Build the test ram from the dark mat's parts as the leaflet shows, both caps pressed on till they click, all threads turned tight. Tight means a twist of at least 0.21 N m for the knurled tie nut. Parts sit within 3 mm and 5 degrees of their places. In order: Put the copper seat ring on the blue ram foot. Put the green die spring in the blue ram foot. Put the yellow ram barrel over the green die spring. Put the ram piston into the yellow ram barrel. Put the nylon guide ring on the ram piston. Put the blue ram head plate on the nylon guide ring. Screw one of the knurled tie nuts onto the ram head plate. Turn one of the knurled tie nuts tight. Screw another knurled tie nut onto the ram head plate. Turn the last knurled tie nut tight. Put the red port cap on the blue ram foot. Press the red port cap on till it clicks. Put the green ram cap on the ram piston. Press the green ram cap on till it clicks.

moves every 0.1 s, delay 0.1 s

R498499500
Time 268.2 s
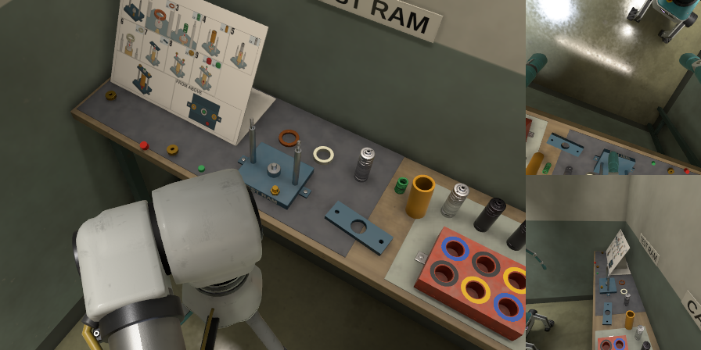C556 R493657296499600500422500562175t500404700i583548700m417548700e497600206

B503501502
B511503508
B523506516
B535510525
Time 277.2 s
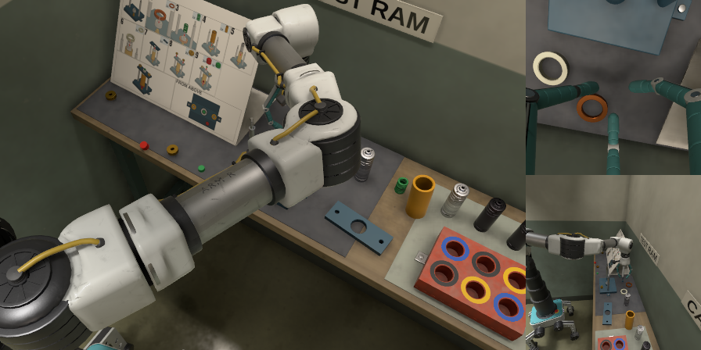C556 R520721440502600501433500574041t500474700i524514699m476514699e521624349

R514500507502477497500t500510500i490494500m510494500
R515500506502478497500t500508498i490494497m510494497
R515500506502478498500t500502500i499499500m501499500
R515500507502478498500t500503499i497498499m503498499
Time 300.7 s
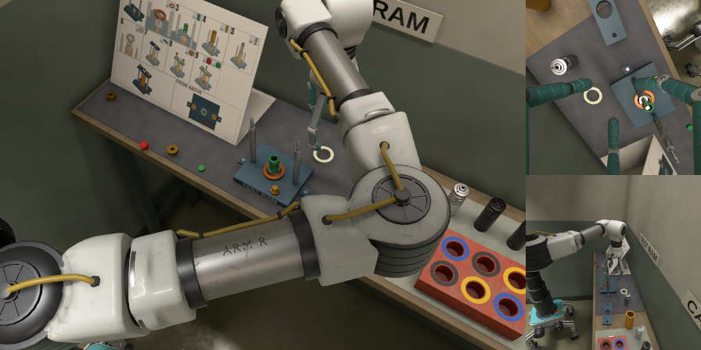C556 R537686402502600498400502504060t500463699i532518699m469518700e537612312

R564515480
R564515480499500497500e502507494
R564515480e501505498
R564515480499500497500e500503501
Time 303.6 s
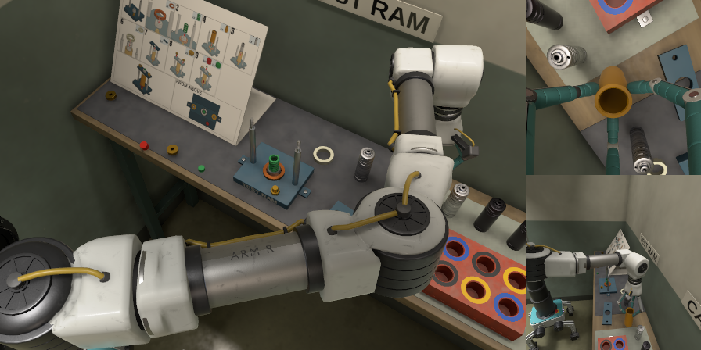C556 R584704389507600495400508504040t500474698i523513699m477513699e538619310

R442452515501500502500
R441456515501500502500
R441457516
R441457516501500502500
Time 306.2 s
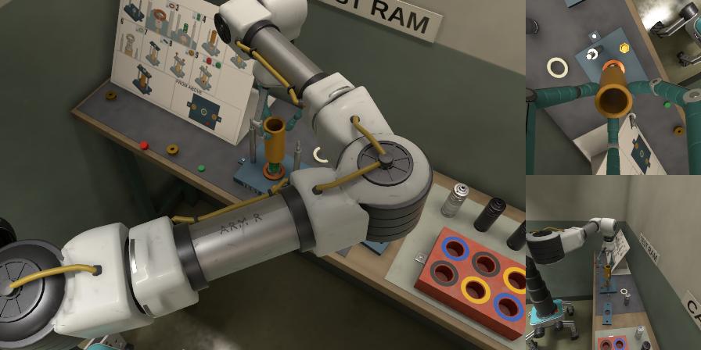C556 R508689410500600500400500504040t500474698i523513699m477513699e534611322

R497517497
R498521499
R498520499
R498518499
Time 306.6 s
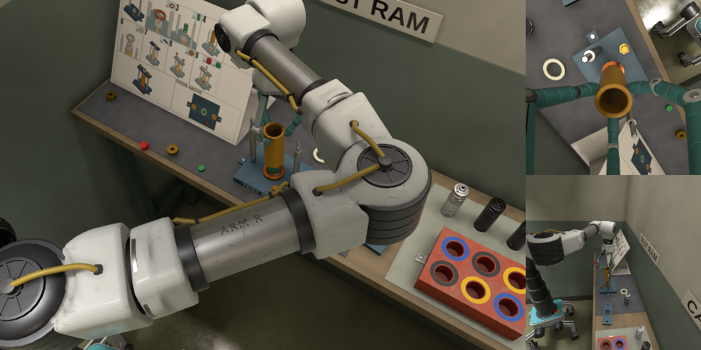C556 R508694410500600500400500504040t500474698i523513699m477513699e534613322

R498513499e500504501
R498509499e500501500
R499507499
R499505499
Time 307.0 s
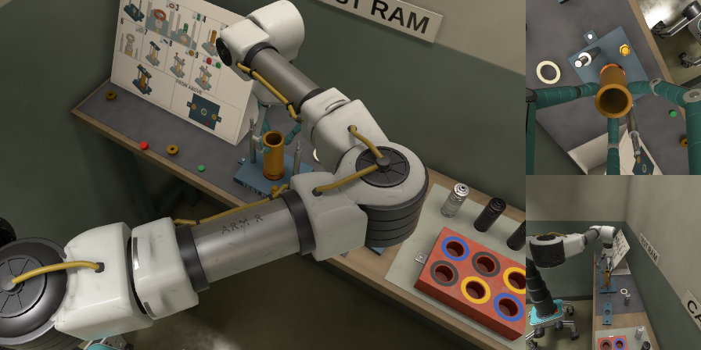C556 R508700410500600499400500504040t500474698i523513699m477513699e534615323

R499505499
R498504499
R498502499
hold
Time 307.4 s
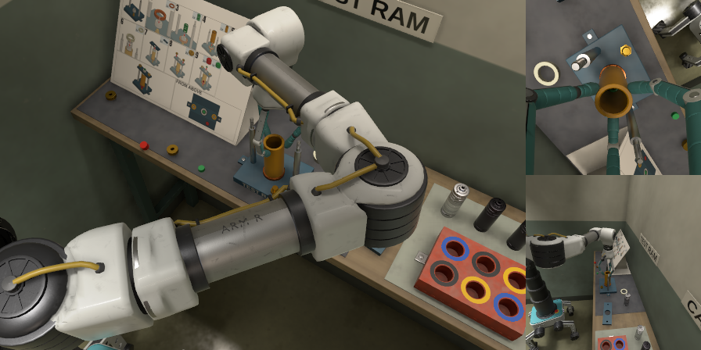C556 R508703410500600500400500504040t500474698i523513699m477513699e534616323

hold
R499497499
hold
hold
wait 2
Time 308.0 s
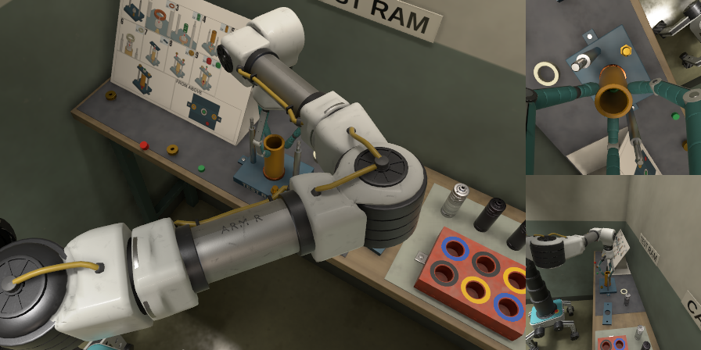C556 R508703410500600500400500504040t500474698i523513699m477513699e534616323

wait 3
R498500499500499500500t500510498i484493495m517492495
R498501499500498500500t500503500i495498499m505498499
R498501499500497500500t500499500i501500500m499500500
R498499499500497500500t500499500i501501500m499501500
R498489499500500500500t500499499i502501500m499501500
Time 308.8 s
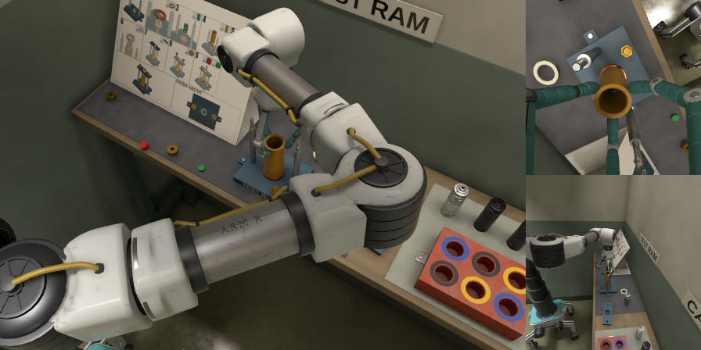C556 R508703410500600500400500502043t500472698i524513699m475513699e534616323

R498475499500502500500t500499500i502502500m499502500
R502457500500503500500t500495500i505503500m495503500
R509446499t500493501m495503500
R525448499t500495501i504502501
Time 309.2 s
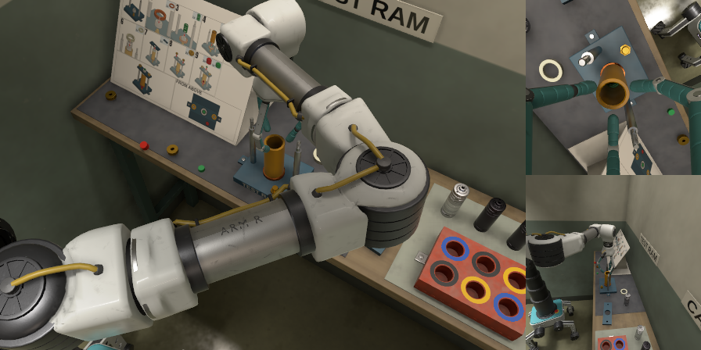C556 R508695410500600500400500504051t500468698i528516699m472516699e534614322

R541460498t500502501i498499501m503499500e502488488
R554481498i496498500
R561500499t500505500i496498500m504498500
R563515498i496498499m503498499
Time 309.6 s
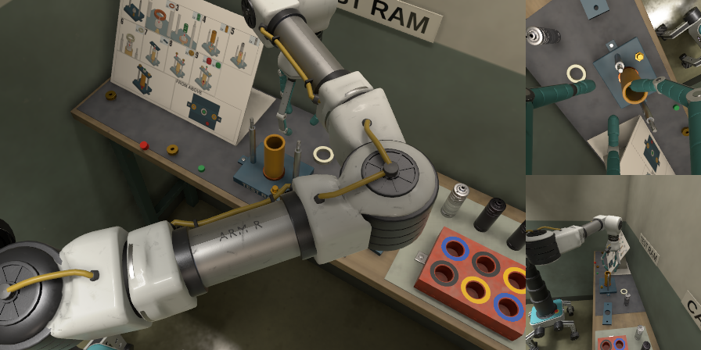C556 R522683410500600500400500504050t500468699i527515699m473516699e535610319

R563523498t500509498i489494497m511494497
R562525498t500503500i497498500m503498500e501511502
R560526498t500499500i503502501m498501501e499508505
R556525499
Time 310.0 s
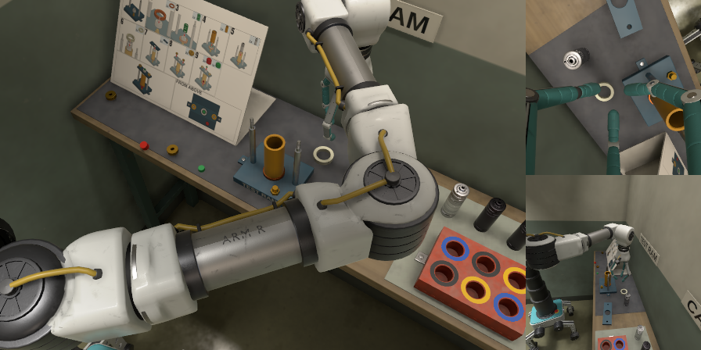C556 R543691410499600499400499504036t500474699i520512698m480512698e536614318

R549525498
R534521499
R519518499
R507511499
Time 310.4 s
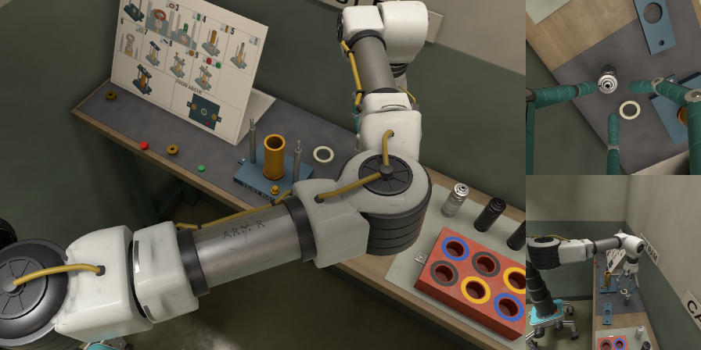C556 R559699410499600499400499504045t500471699i525515699m475514699e535616321

R501505499
hold
hold
hold
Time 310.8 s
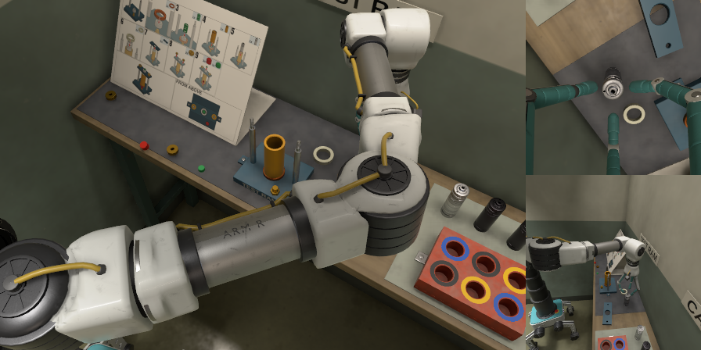C556 R561702410500600500400500504045t500471699i525515699m475514699e535617321

R498505500
R498513500
R498520500
R498523500t500502500i498499500m501499500
R499521500t500507500i493496500m506496500
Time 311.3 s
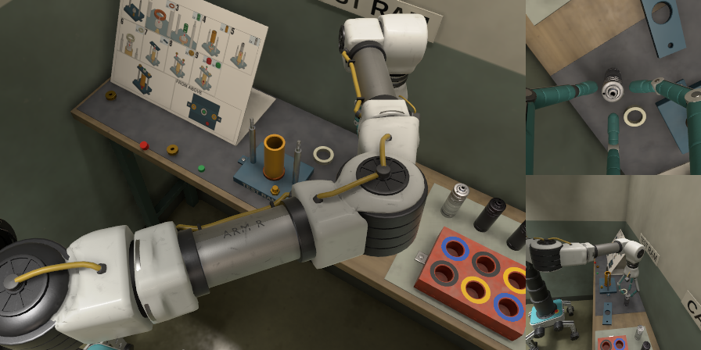C556 R560705410500600500400500504045t500471699i525515699m475514699e535619322

R498518499t500511500i490494500m509495500
R499510499t500506500i495497500m505497500
Rt500504499i494496498m506497498
R498500499t500510496i486492494m514492495
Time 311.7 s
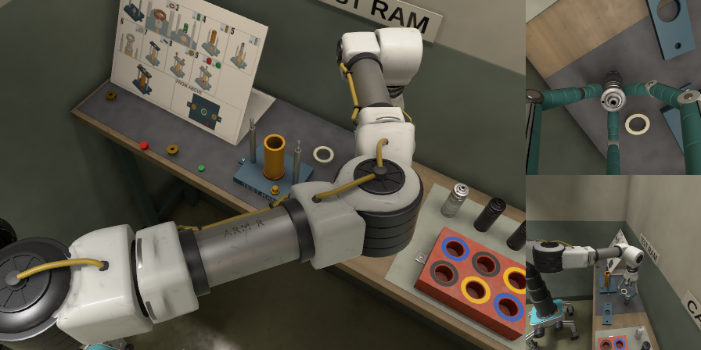C556 R560712410500600500400500504030t500479699i519511700m481511699e534621323

Rt500517494i477487491m522487491
Rt500517494i477487491
hold
R498492499t500516495m521487492
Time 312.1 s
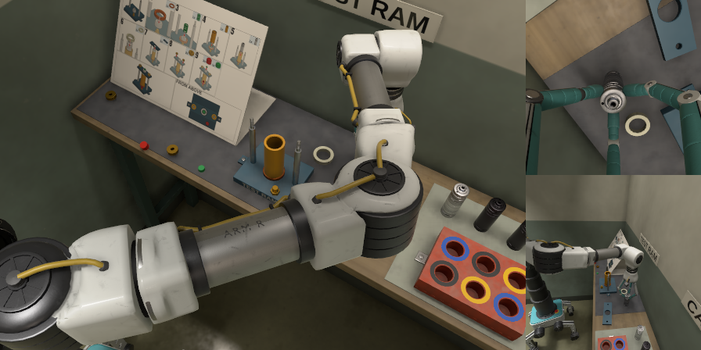C556 R560713410500600500400500504027t500480698i517510699m483510698e535622323

R498480500e500491502
R497462500
R494443500
R486431499
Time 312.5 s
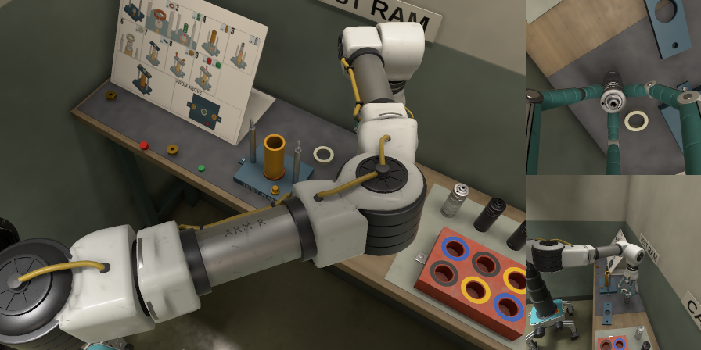C556 R560707410500600500400500504027t500480698i517510699m482510699e535619322

R475429499
R462436500
R450447500e500484496
R440459500e499484497
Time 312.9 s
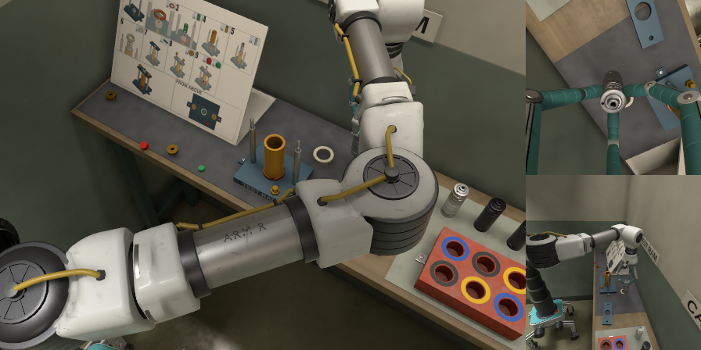C556 R552686411500600500400500504027t500480698i517510699m482510699e535613319

R434469500
R430477500
R429481500
R430485500
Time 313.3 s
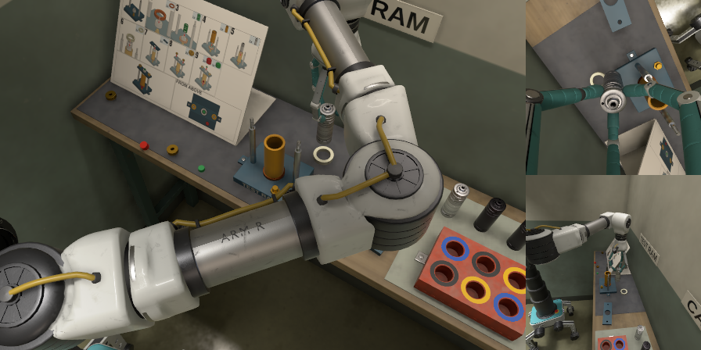C556 R531676411500600500400500504027t500480698i516510699m482510699e535608318

R435489500e496493511
R447496500e497495508
R464504500e498498506
R480508499i479487491m522486491
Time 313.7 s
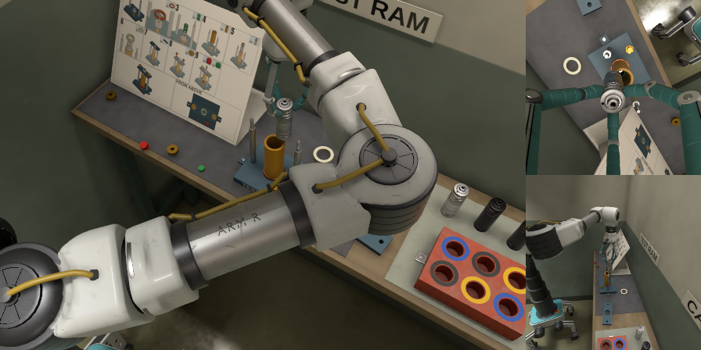C556 R511674411501600500400501504027t500480698i516510699m482510699e534606321

R491506498
hold
R498498499
hold
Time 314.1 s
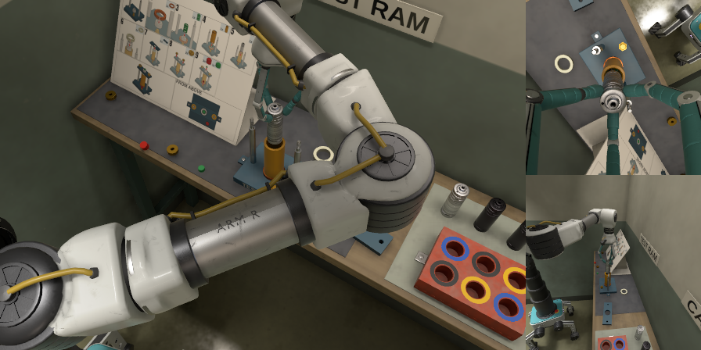C556 R508677410500600500400500504027t500480698i516510699m482510699e533607322

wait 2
R498499498
R498502497501500500500
R498505497
R499507498
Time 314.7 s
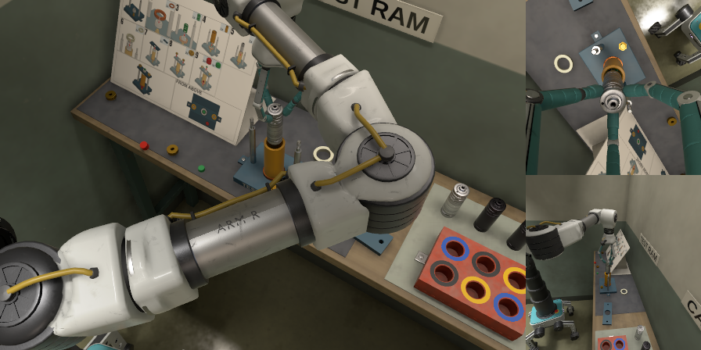C556 R508677410500600500400500504027t500480698i516510699m482510699e534607322

R499509498i480486492
R498513499
R498517499
R498520499
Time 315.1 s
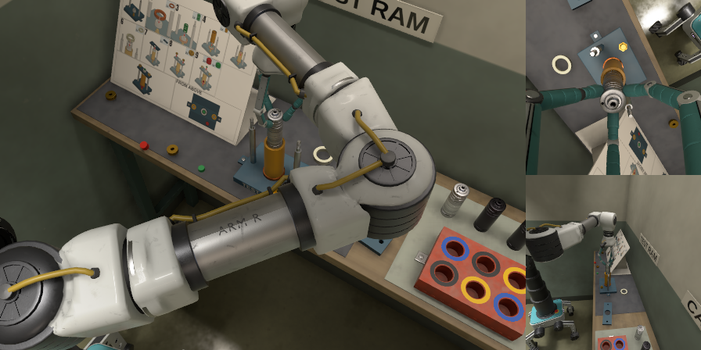C556 R508681410500600500400500504027t500480698i517510699m482510699e534609322

R499521499
R499521499
R499516499
R498512499
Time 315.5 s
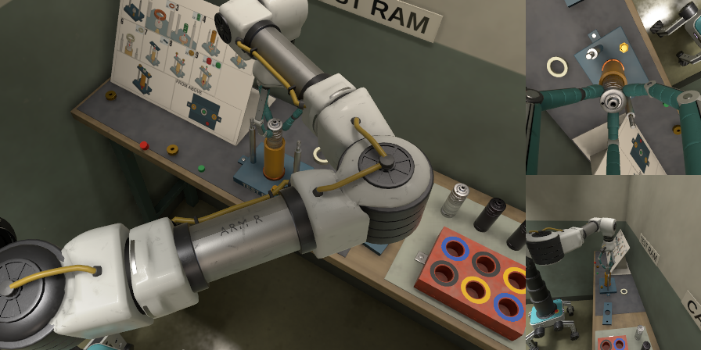C556 R508689410500600500400500504027t500480698i517510699m482510699e534612322

R498507499
R498505499
hold
hold
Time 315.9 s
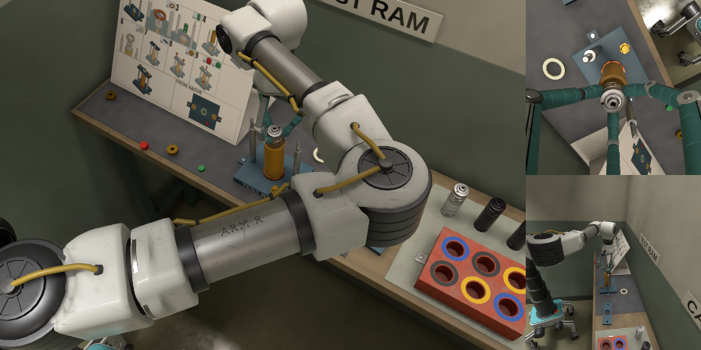C556 R508694410500600500400500504027t500480698i517510699m482510698e534613322

hold
R499497499
hold
hold
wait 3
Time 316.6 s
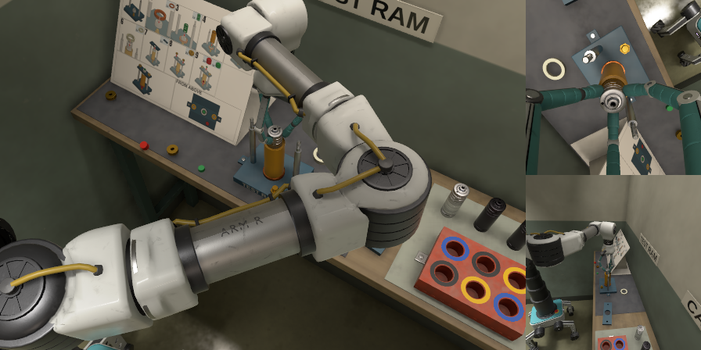C556 R508694410500600500400500504027t500480698i517510699m482510699e534614322

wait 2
R498500499500499500500t500511497i485491494m516490494
R498501499500498500500t500503500i496497499m505497499
R498501499500497500500t500499500i501500500m499500500
R498499499t500499500i501501500m499501500
R499490500t500499499i502501500m499501500
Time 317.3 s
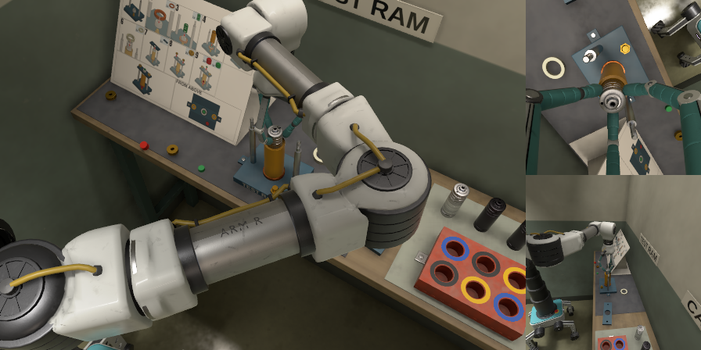C556 R508694410499600500400499502030t500478699i518510699m481510699e534614322

R503479501500500500500t500501500i499500500m501500500
R514471507500495500500t500498500i503502500m498502500
R527473512500488500500t500490501i509506500m491505500
R538483518500482500500t500484501i515508500m487508500
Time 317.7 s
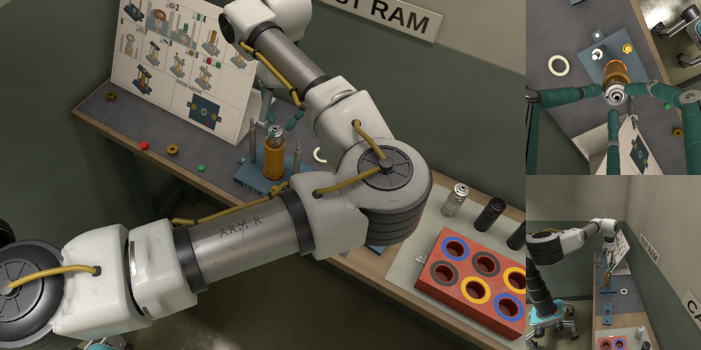C556 R511688411499600500400499499034t500477698i520512699m480512699e534612322

R544496520500479500500t500488501i511506501
R545509521500477499500t500494500i506503500m494503500
R545520520500477499500e494506520
R541533519500479499500t500499500
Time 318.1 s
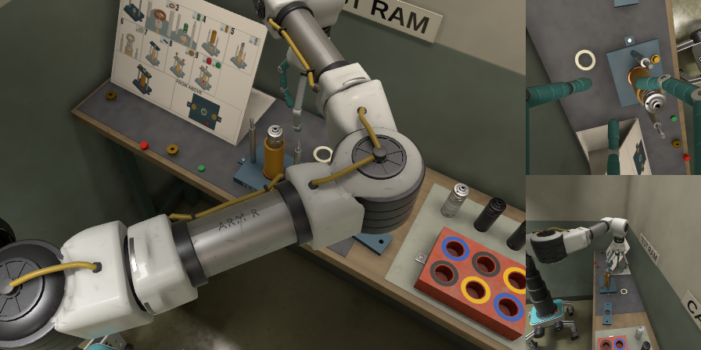C556 R525687418499600500403499475063t500462699i533519699m468519699e533612326

R536545516500482499500
R526555512501486499500
R517561507501490499500
R509561503
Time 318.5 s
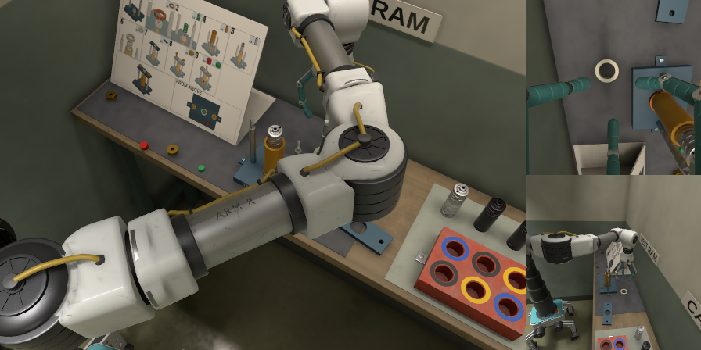C556 R537702424499600499410499456063t500462699i533519699m467519699e531617332

R503556501e495521511
R500545500e496517508
R498532499
R498519498
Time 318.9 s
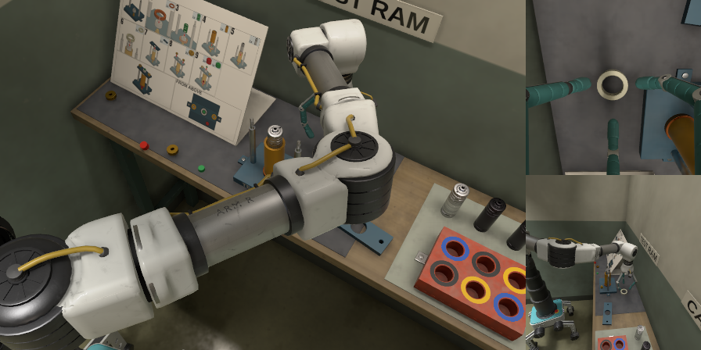C556 R539721425499600500411499453064t500462699i533519699m467519699e529624335

hold
hold
hold
hold
R499506500
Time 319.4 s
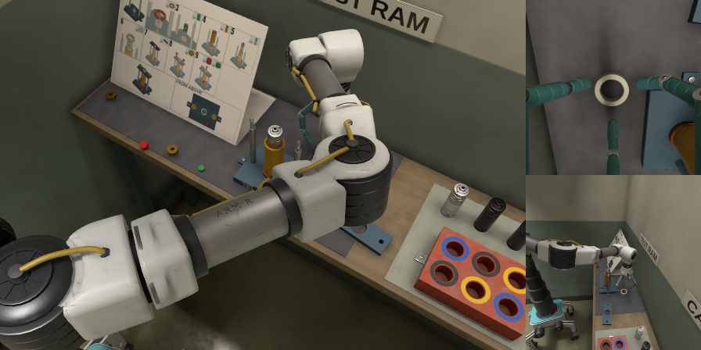C556 R539724425500600500411500454064t500462699i533519699m467519699e529626336

R499513500
R499518501
R499517501t500503500i498499500m502499500
R499512500t500508500i493496500m507496500
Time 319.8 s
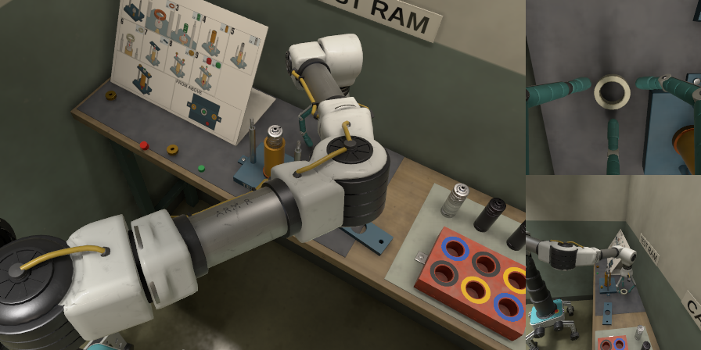C556 R539728425499600500411500454064t500462699i533519699m467519699e529628336

R498507499t500502500i497499500m502499500
Rt500506499i491495499m508495499
Rt500504500i498499500m502499500
R499499499i496498500m503498500
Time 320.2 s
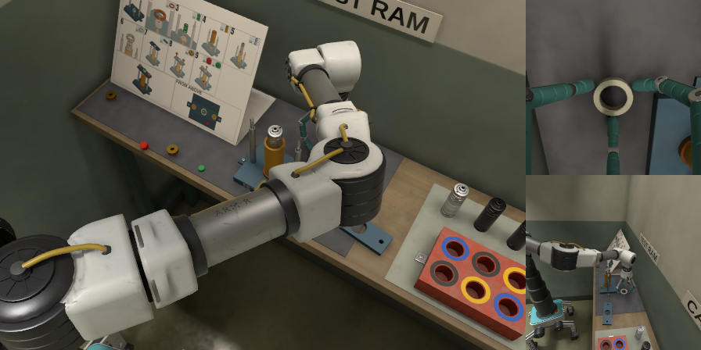C556 R539732425500600500411500454053t500467699i528516699m472516699e528630337

Rt500501500i497498500m502499500
Rt500506499i490494498m510494498
Rt500511497i484490496m516491496
Rt500513496i484491495m517491495
hold
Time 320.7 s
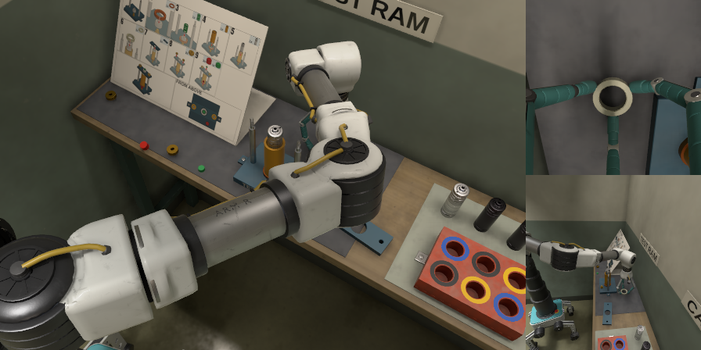C556 R539732425500600500411500454045t500470699i524514699m475514699e528630337

R499499499t500511497
Rm516490495
hold
hold
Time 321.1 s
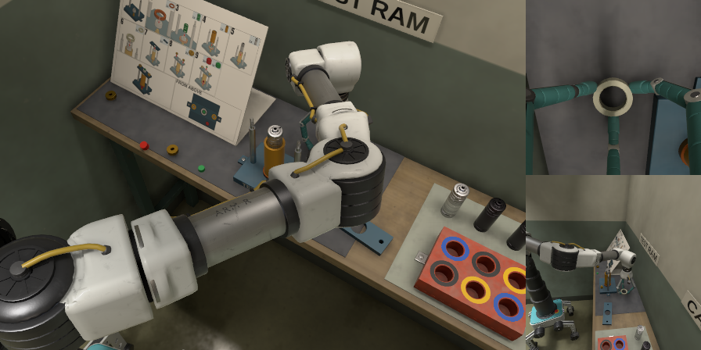C556 R539732425500600500411500454044t500471698i524514699m475514699e528630337

R499487499
R499474499
R497455499
R494442497500502499500e505475493
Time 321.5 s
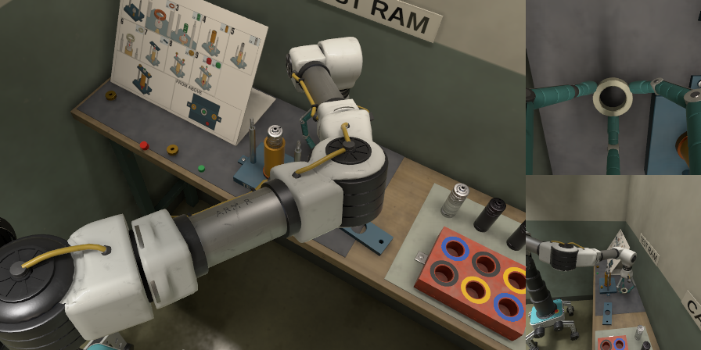C556 R539727425500600500411500454044t500471698i524514699m475514699e529629337

R489434495500505500500
R484432493499507500500
R476435488499511500500
R469438485499514500500
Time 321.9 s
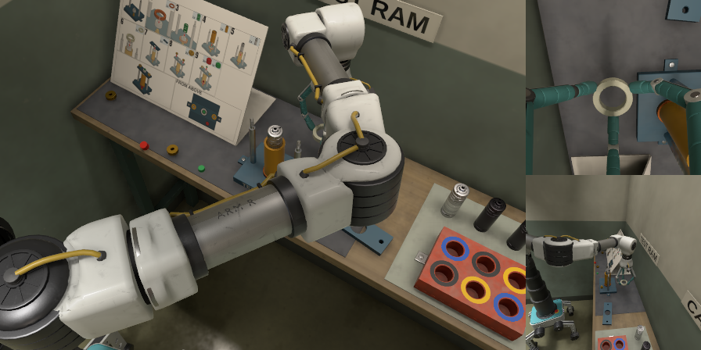C556 R536707424500600500409500458044t500471698i524514699m475514699e531620332

R462443482500518500500e506480481
R457448480500520500500e505481482
R454456478500522500500e504484484
R452464478499522500500e503487486
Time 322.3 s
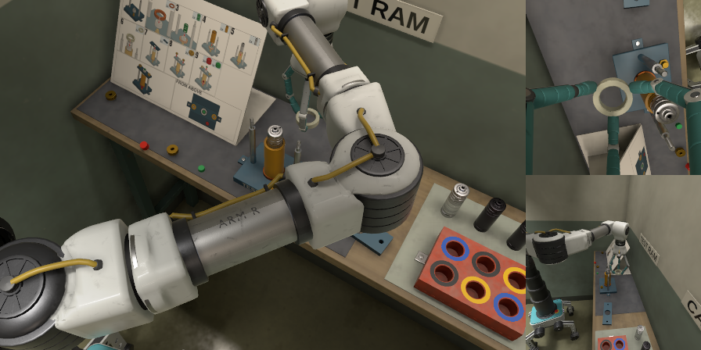C556 R524688418500600501403500477044t500471698i524514699m475514699e533613326

R456480479499521501500e502492491
R462496482499518501500
R474511488499512501500
R486517494
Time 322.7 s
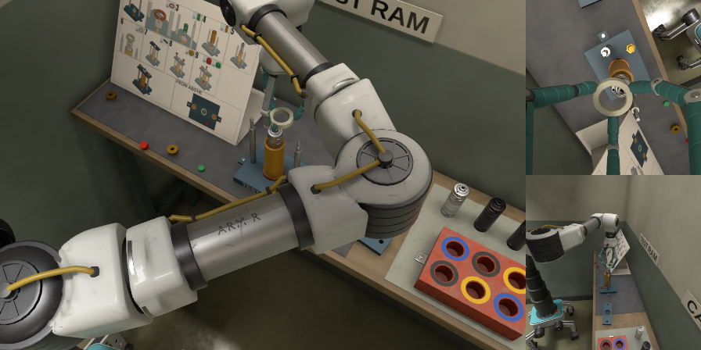C556 R510683411500600500400500500044t500471698i524514699m475514699e534610323

R495514498
R498507499
hold
hold
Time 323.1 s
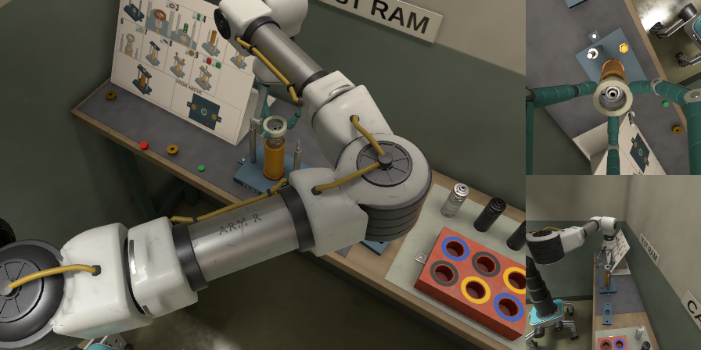C556 R508687410500600499400500504044t500471698i524514699m475514699e534611323

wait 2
R499502499
R499505499501500501500
R499508498
R499509499t500510498i484492495
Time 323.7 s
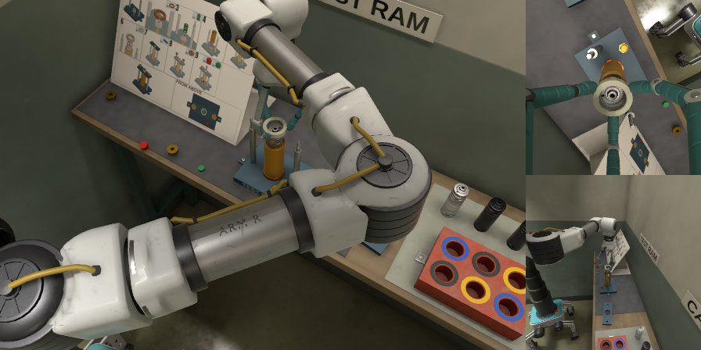C556 R508688410499600500400499504044t500471698i524514699m475514699e534612322

R499513499
R499517500
R499519499
R499517499
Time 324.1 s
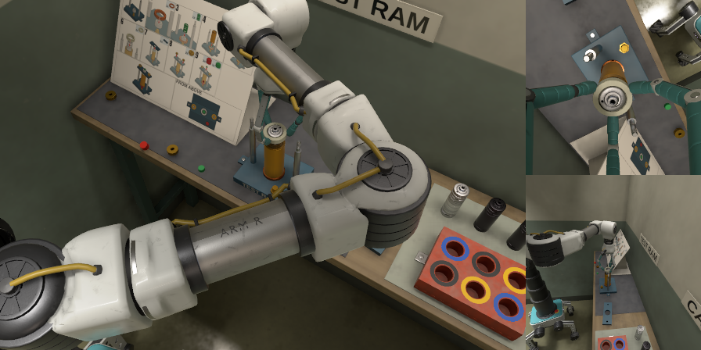C556 R508693410499600500400499504044t500471698i524514699m475514699e534614322

R498513499
R498510499
hold
hold
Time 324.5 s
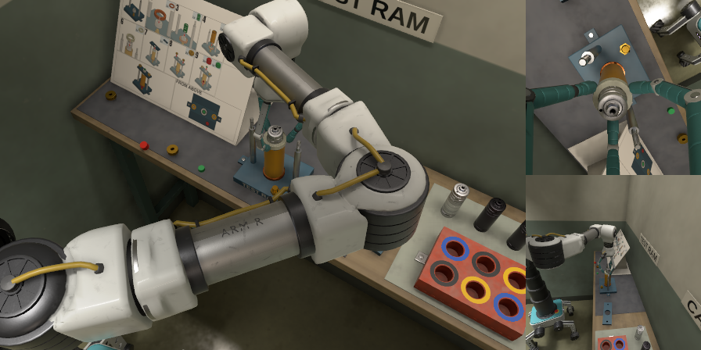C556 R508698410499600500400499504044t500471698i524514699m475514699e535616322

hold
Rt500508499i488494497m513493497
R499499499500499500500t500503500i496498499m504498499
R499499499500498500500t500499500i501500500m499500500
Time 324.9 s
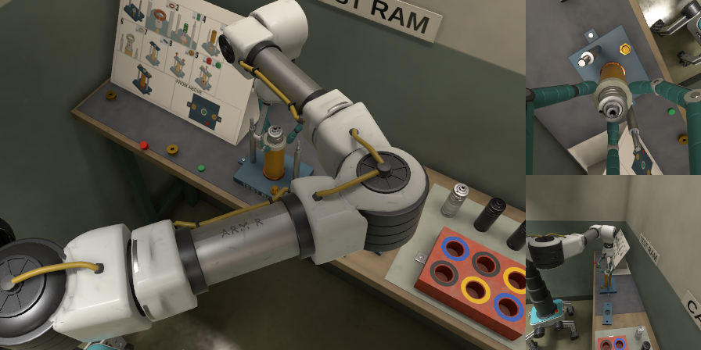C556 R508698410499600500400499503045t500470699i524514699m475514699e535616322

R499498499500497500500i501501500m499501500
R498489499500499500500t500498500i501501500m499501500
R499476498500501500500t500498500i502501500m498501500e500489497
R501460492500500500500t500495500i506503500m495503500
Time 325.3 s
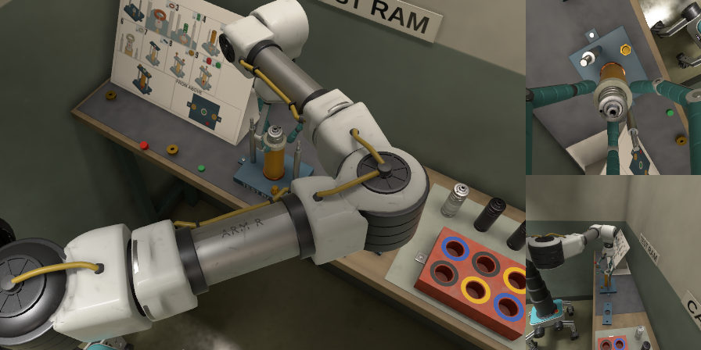C556 R508697410498600500400498501049t500468699i525516699m473515699e535616322

R505453482500496499500t500497500i504502500m497502500
R510464467500489499500t500492500i508504500m494504500
R516483454500483500500t500488500i510505500m490506500
R520506447500479500500t500484501i514508501m486508501
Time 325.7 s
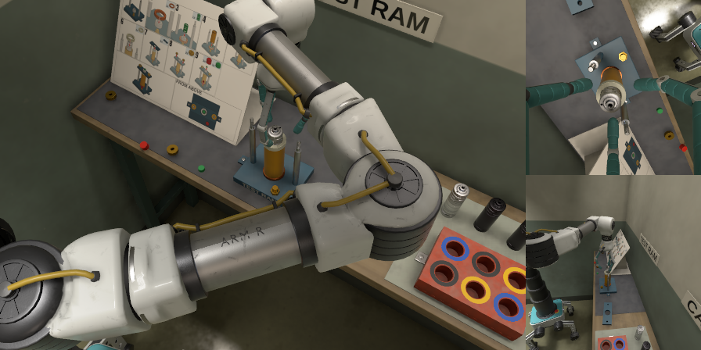C556 R511685404499600500400499495063t500461699i532519699m468518699e536611317

R522521446499478500500i511506500m489507500
R524531450499477500500m494504500
R527534455499478499500
R532535462500477499500
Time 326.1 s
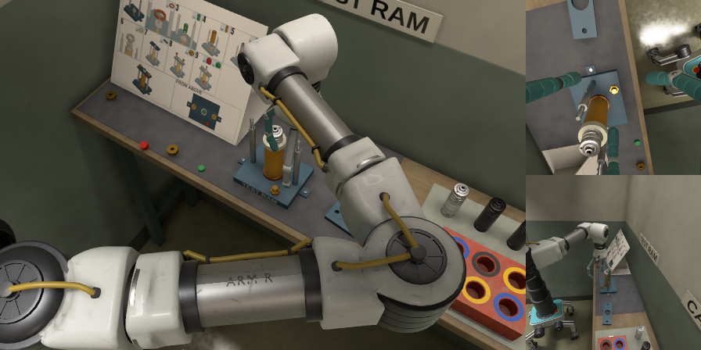C556 R519691387499600500405499470091t500448700i545526699m455526699e539616299

R536534468500478499500
R541535475500477500500
R545535482500478500500
R549536487500478499500
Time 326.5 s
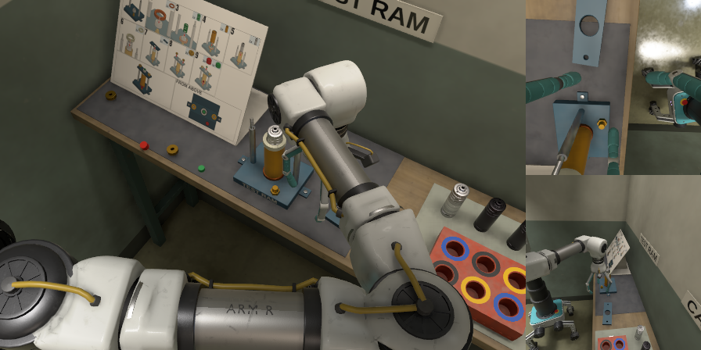C556 R532703376499600500415499447092t500448700i545526699m455526699e539621286

R550537490500478499500
R546537492500480499500
R538535494500483499500
R525530496501489499500
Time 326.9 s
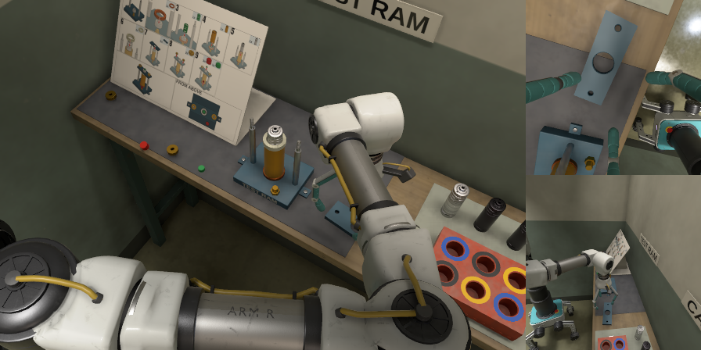C556 R548716374499600499431499428092t500448700i545526699m455526699e539623284

R512524498e501502505
R503514498e501499504
hold
R498500500
